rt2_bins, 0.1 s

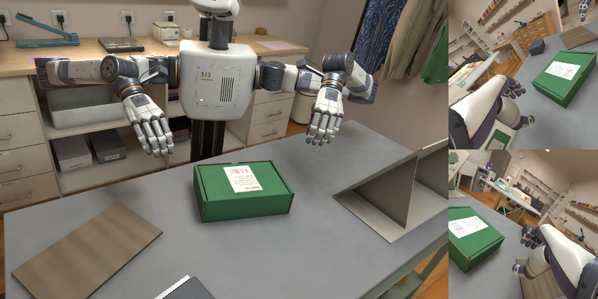R 563 -176 165, 27 29 -92, 84 40 37, 50, tips 15 14 125, 21 79 125, 4 79 125, -13 80 121, -28 82 110. L 493 231 172, 12 -18 -98, -94 31 -17, 55, tips 15 -12 125, 21 -82 126, 4 -82 125, -13 -82 121, -27 -84 109. Base. Camera 1174 -130 562, -83 15 -54, 11 99 10

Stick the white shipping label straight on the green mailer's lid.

1 128 128 128 128 128 128 122 128 128 128 128 128 128 128 128 128 128 128 128 128 128 128 128 128 128 128 128 128 109 128 128 128 128 128 128 128 128 128 128 128 128 128 128 128 128 128 128
